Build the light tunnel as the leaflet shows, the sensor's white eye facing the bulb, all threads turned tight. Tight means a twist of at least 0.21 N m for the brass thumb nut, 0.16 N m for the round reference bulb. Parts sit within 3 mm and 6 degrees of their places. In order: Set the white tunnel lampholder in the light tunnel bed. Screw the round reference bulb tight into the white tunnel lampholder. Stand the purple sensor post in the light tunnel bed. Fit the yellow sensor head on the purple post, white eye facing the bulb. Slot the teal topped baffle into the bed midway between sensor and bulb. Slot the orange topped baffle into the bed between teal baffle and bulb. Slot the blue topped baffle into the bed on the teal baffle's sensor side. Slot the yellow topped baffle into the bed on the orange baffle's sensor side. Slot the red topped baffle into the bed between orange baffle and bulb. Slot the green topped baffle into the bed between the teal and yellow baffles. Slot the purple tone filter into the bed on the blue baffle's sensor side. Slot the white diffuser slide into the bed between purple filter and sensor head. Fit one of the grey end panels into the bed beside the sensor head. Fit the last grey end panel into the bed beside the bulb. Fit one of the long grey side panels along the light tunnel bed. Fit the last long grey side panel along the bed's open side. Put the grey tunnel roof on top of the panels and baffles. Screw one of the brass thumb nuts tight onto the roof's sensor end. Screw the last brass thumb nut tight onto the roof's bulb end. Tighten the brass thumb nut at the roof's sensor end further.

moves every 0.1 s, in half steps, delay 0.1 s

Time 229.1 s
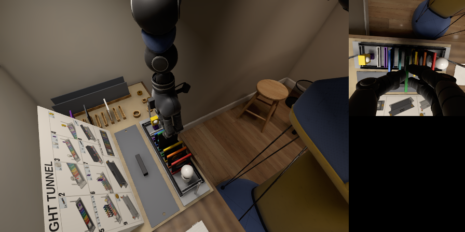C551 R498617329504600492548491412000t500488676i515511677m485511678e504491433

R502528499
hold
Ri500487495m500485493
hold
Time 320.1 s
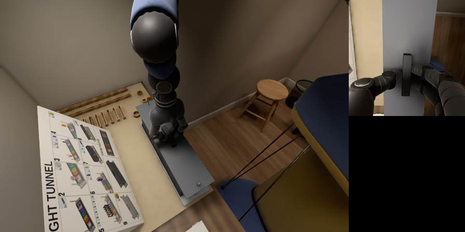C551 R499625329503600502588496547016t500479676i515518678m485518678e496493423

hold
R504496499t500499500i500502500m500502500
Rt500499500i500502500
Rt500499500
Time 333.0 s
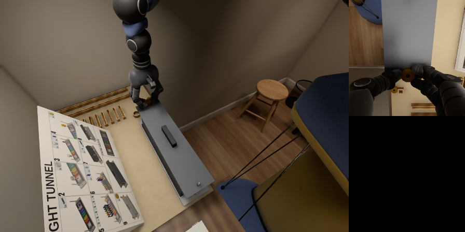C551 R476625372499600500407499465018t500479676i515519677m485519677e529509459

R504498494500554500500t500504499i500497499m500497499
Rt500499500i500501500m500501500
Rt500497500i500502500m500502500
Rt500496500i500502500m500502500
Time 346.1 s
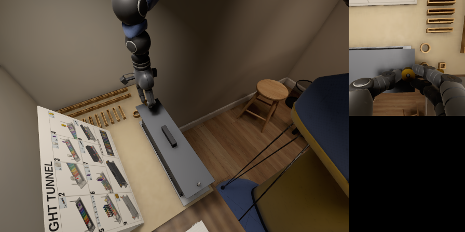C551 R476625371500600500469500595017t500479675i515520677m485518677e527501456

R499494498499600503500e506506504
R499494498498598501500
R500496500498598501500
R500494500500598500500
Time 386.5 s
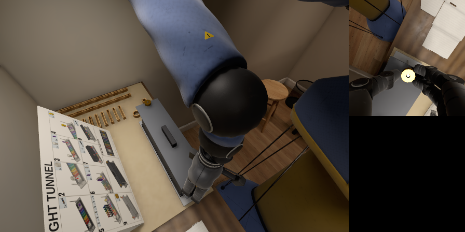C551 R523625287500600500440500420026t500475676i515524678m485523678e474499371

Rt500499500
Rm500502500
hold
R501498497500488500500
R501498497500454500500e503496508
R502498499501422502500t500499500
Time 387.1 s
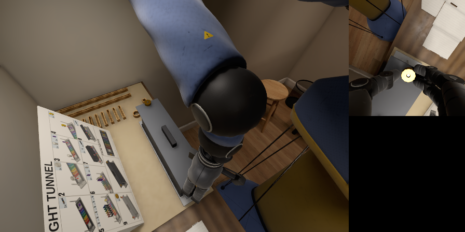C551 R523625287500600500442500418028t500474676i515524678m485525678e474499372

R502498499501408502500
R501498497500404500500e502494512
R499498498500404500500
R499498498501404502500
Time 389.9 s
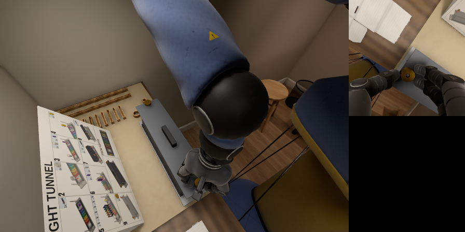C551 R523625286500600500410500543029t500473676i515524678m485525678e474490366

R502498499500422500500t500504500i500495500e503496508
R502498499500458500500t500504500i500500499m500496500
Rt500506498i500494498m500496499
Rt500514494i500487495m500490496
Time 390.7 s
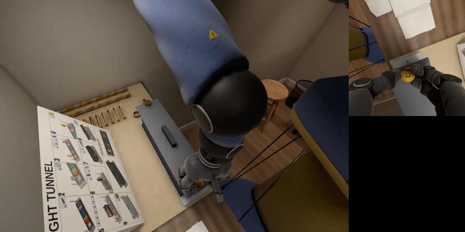C551 R523625286500600500400500496018t500479676i515520678m485519677e475489366

R502498495500594500500t500516494i500486495m500488496e500508506
R501498496500596500500t500518493i500484494m500486495
R501496496500596500500t500519492i500483494m500485495
R501496497500596500500m500486495e500506513
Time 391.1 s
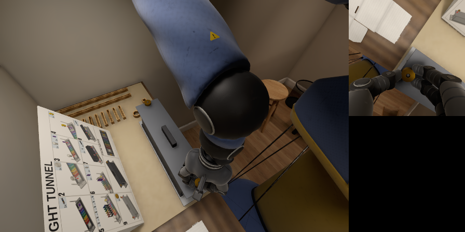C551 R523625286500600500419500558018t500479676i515520678m485519677e474490366

R499498498500596500500t500518492i500484494m500487495
R499498496500594500500m500488495e500504513
R499496498500594500500t500518493i500485495
R499496498500596500500i500486495
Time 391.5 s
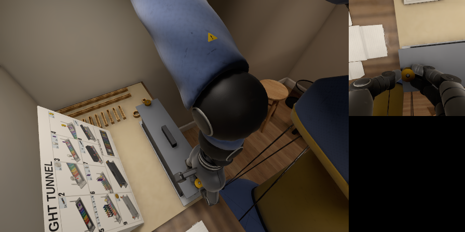C551 R523625286500600500476500597017t500479676i515519678m485518677e474492367

R499496498500596500500t500517493e501506515
R498496501500596500500
R500498500501596502500
R500496500501596502500e500506513
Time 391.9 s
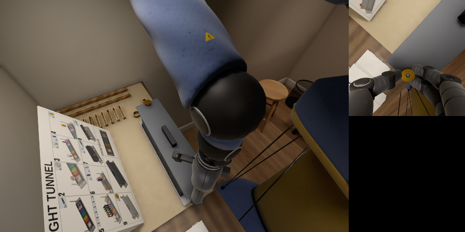C551 R522625286501600500545500589018t500479676i515520678m485518677e474493368

R499496503500594500500
R501496502498594501500e504504516
R501496502500596500500
R501496504500596500500
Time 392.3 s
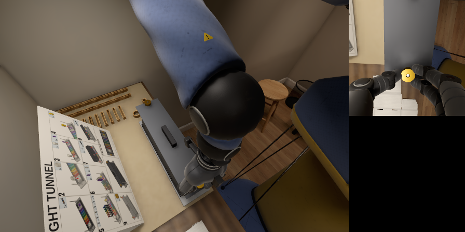C551 R522625286500600500592500539018t500479676i515520678m485518677e474494369

R501496504500596500500e502506518
R503496503500594500500
R503496503500594500500e502502512
R503496503500596500500
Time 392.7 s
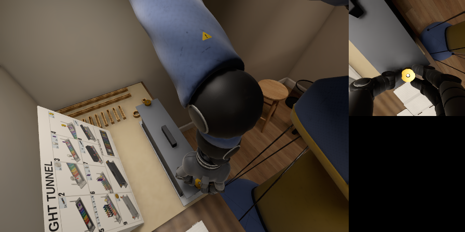C551 R522625286500600500595500470018t500479676i515520678m485518677e474496370

R505496502500596500500
R505496502500596500500e503508508
R505496502500594500500
R506496500500594500500
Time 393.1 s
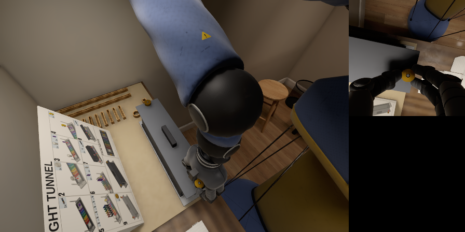C551 R522625287500600500552500415018t500479676i515520678m485518677e474497371

R506496500500596500500e501506508
R506496500500596500500
R506496500500594500500e502504506
R506496498500594500500t500516494i500486495m500489496
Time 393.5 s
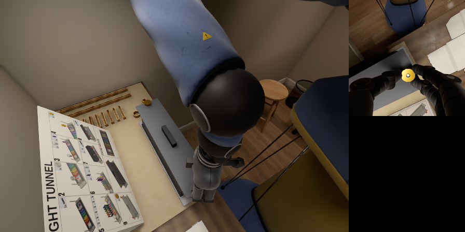C551 R522625287500600500484500401018t500479676i515520678m485518677e474498371

R506496498500570500500t500508497i500493498m500494498
R506496498500534500500t500499500i500501500m500501500
Rt500498500i500502500m500502500
Rt500497500i500502500m500502500
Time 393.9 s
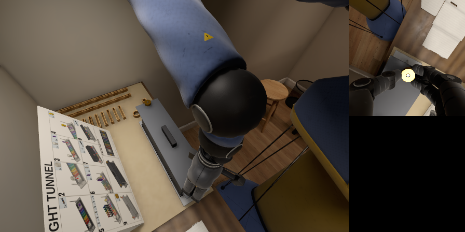C551 R523625287500600500439500421019t500478676i515521678m485520678e474499371

Rt500497500i500502500m500502500
Rt500498500
Rt500499500
Rt500501500m500500499
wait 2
R502498499500460500500e502496512
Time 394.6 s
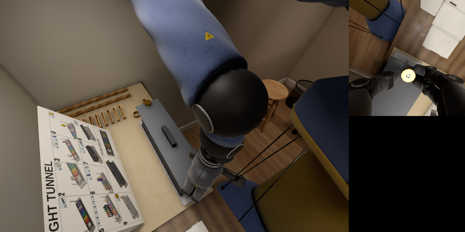C551 R523625287500600500439500421025t500476676i515524678m485523677e474499371

R500498500500420500500
R499498498500406500500
R499498498500406500500e505494507
R499498498501404502500
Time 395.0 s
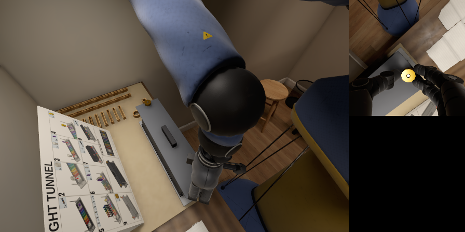C551 R523625287500600500481500402025t500476676i515524678m485523677e474499372

R501498497501404502500i500501500
R501498497502406499500t500499500m500501501e501496504
R501498497502406499500
R501498497501404502500m500501500
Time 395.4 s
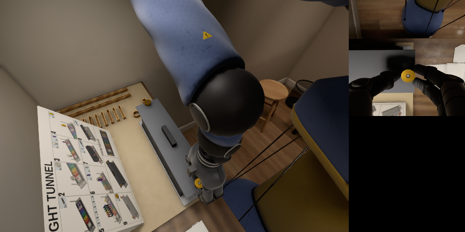C551 R522625287500600500549500413025t500476676i515524678m485523677e474497371

R503498497501404502500t500499500m500501500e500494506
R501496497500404500500
R501498496500404500500
R502498495501406502500t500499500e501496502
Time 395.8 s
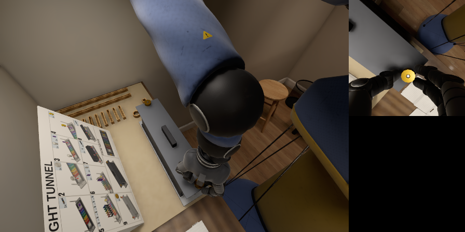C551 R522625287500600500594500466027t500475676i515524679m485524678e474496371

R503498497501406502500
R505498496503404501500e499492498
R503498497502404499500
R502498495500406500500e502494506
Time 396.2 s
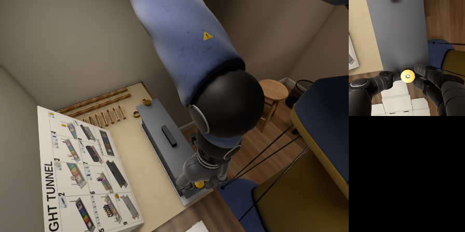C551 R522625286500600500594500535028t500474676i515524679m485524678e474494369

R503498497500406500500
R506496498501404502500
R506498498500404500500e502496506
R504498499500404500500
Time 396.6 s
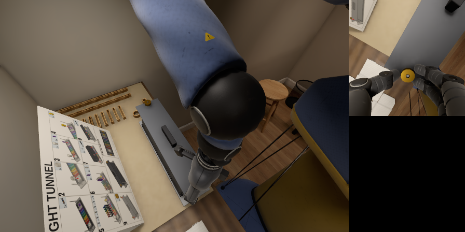C551 R522625286500600500548500588028t500474676i515524679m485524678e474493368

R504498499500406500500
R506498498500406500500e502496506
R506498498501404502500
R504498499501404502500
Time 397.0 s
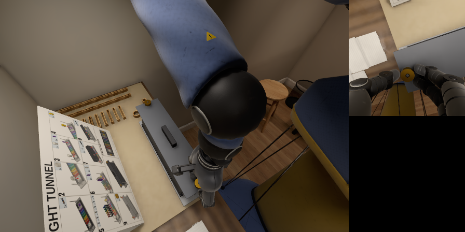C551 R523625286500600500480500598028t500474676i515525679m485524678e474492368

R504498499500406500500e504496505
R504498499502406499500
R504498501500404500500
R503498501500404500500t500504500i500494499m500496500e503496509
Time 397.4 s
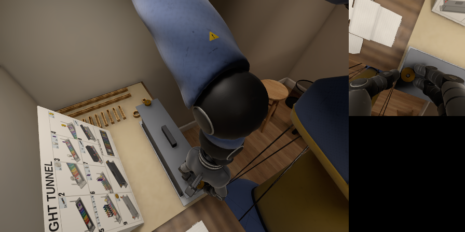C551 R523625286500600500421500561028t500474676i515525679m485524678e474490366

R503498501501404502500
R502496499501416502500i500494500
R504498499500452500500t500504500i500500499m500496500
Rt500504499i500495498m500497499
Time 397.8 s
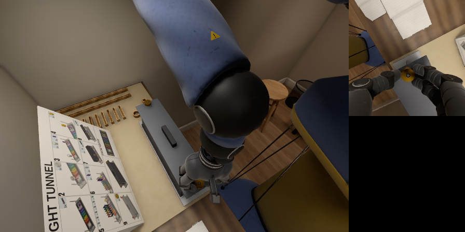C551 R523625286500600500400500498022t500477676i515522678m485521678e474489366

Rt500513495i500488495m500491496
Rt500517493i500483494m500487495
R503498497502512499500t500514494i500486495m500490496
R503496497500546500500m500490497e503500501
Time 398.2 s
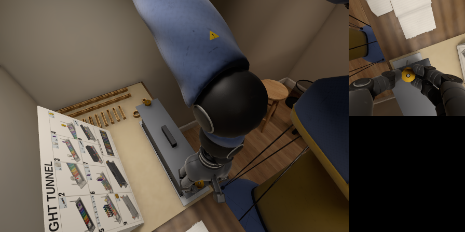C551 R523625286500600500400500491019t500479676i515521678m485519677e474490367

R503496497500580500500
R501496497500594500500t500515494i500486495m500489496
R501496497500596500500t500518492i500483494m500486495e500506513
R501496497500596500500t500520491i500482493m500484494
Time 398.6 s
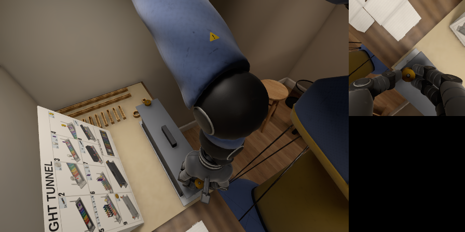C551 R523625286500600500408500539018t500479676i515520678m485519677e474490367

R501496496500594500500
R501496497500594500500e500504513
R499496498500596500500
R499496498500596500500
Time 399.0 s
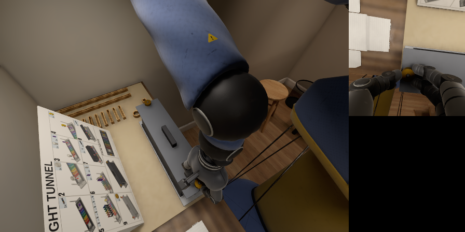C551 R523625286500600500455500589018t500479676i515520677m485519677e474491367

R499496498500596500500e502506512
R499496498500596500500
R500496500500596500500
R500496500501594502500e499504515
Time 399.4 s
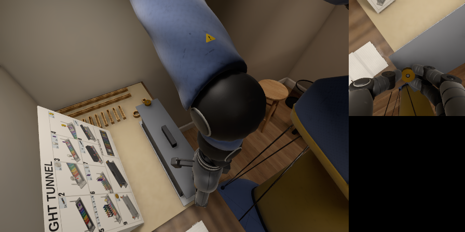C551 R522625286501600500525500597018t500479676i515520677m485519677e474493368

R500496500501594502500
R501496502500596500500e503502514
R501494502500596500500
R501494502500596500500
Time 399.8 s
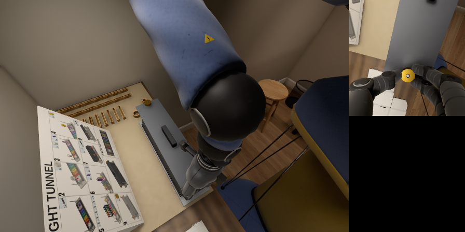C551 R522625286500600500582500558018t500479676i515520677m485519677e474494369

R501496502500596500500e502506516
R503494501500596500500
R503494501501594502500
R503496503500594500500e503504514
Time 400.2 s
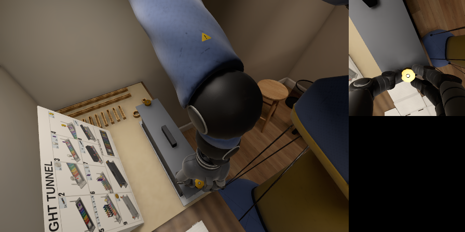C551 R522625286501600500600500490018t500479676i515520677m485519677e474495370

R503494503500596500500
R505494502500596500500
R504494501500594500500e503506508
R504494501500594500500
